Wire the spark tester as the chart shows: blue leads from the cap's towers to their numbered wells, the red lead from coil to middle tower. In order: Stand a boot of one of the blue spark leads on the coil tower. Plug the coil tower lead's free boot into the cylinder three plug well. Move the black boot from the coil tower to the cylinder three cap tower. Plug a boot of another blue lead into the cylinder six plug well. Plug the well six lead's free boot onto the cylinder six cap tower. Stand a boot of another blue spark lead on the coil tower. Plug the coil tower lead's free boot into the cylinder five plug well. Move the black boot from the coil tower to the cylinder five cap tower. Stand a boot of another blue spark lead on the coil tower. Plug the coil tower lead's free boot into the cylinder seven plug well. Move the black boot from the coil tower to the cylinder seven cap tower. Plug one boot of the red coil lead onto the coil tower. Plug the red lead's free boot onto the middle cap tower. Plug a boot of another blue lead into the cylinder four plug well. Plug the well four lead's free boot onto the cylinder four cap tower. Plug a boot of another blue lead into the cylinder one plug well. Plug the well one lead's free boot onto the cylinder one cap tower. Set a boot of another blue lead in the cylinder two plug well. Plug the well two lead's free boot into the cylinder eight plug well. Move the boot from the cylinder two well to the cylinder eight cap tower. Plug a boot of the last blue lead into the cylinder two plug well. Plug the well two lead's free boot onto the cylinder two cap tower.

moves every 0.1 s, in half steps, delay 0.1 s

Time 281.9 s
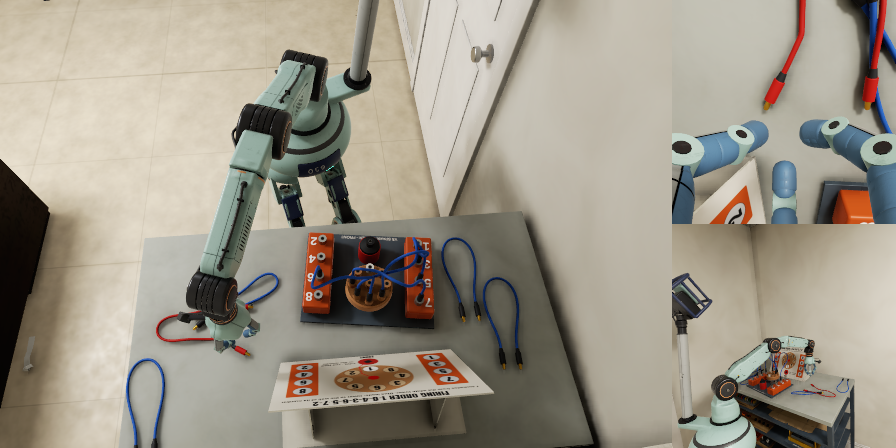C561 R442777333500600500547500588027t500479647i519510646m482511647e461701416

hold
R494528499500498500500
R488556497500496500500
R486566497500496500500
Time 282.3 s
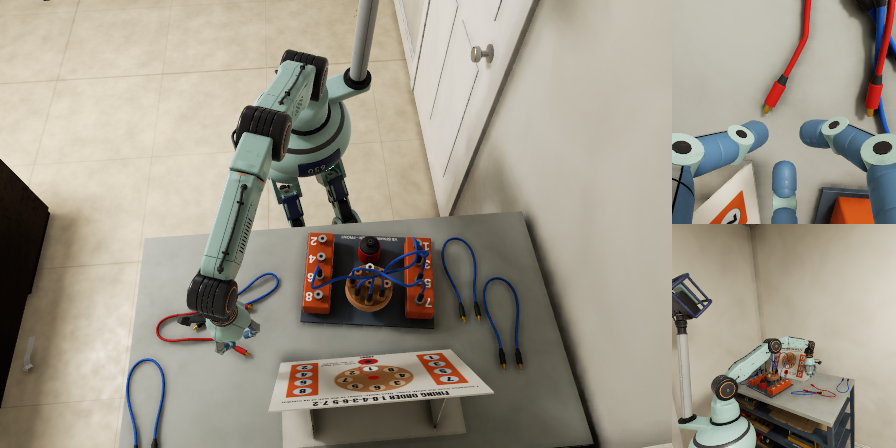C561 R441782333500600500545500589027t500479647i519510646m482511647e461702416

R486566497500496500500
R492564499500496500500
R498562500
R502548500
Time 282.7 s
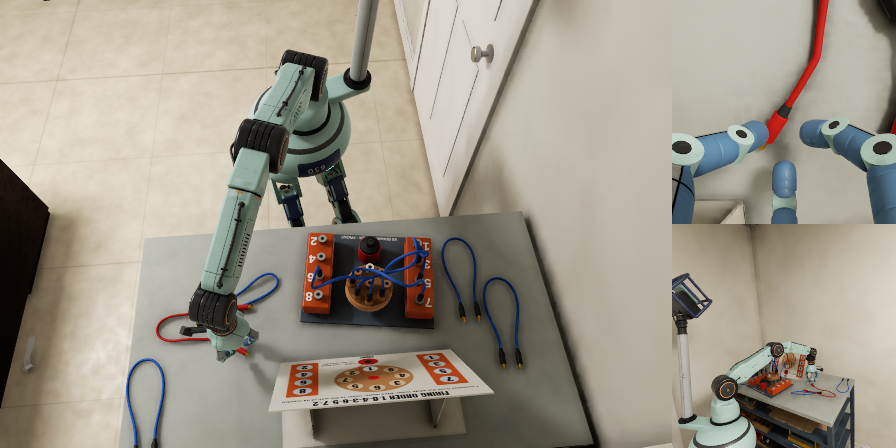C561 R439796332500600500543500590027t500479647i519510646m482511647e459709413

R500530500
R500520500
R500516500
hold
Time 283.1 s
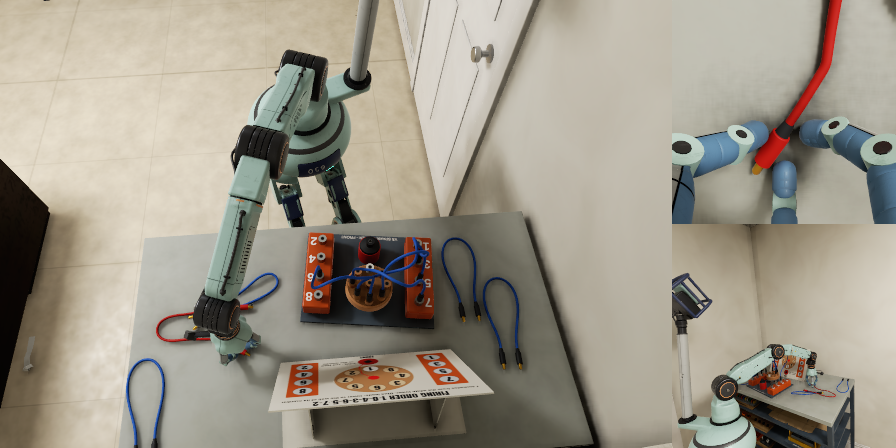C561 R439802332500600500543500590027t500479647i519510646m482511646e459713412

hold
Rt500504500i496498500m503497500
hold
Rt500505500i496498500m504497500
Rt500502500i496498500m504498500
